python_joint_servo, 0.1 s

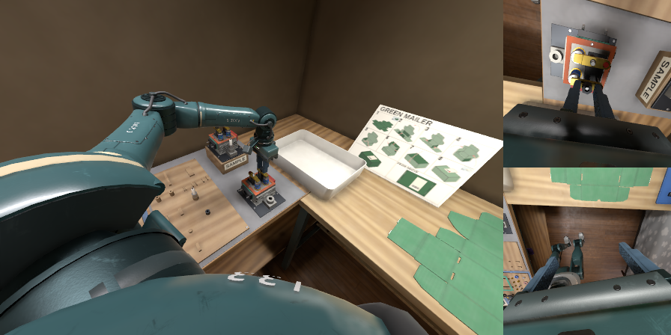R joints -13 131 40 98 -46 102 -148, 367 -310 493, 0 0 -100, 0 -100 0, 110. L joints 86 53 -99 84 -91 77 -165, 513 324 132, 0 -1 -100, 29 96 0, 24. Torso joints 476. Base. Head 38 42. Camera 95 52 580, 58 46 -67, 62 -79 0
right.servo_j([-0.229, 2.292, 0.697, 1.708, -0.807, 1.776, -2.576])
right.gripper.move(0.110)
left.servo_j([1.505, 0.918, -1.731, 1.471, -1.586, 1.352, -2.876])
left.gripper.move(0.024)
torso.move(0.476)
base.move(0.000, 0.000, 0.000)
head.move(0.664, 0.734)

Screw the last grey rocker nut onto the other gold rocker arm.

right.servo_j([-0.229, 2.292, 0.697, 1.709, -0.807, 1.776, -2.576])
left.servo_j([1.529, 0.937, -1.722, 1.499, -1.579, 1.381, -2.826])
head.move(0.662, 0.733)
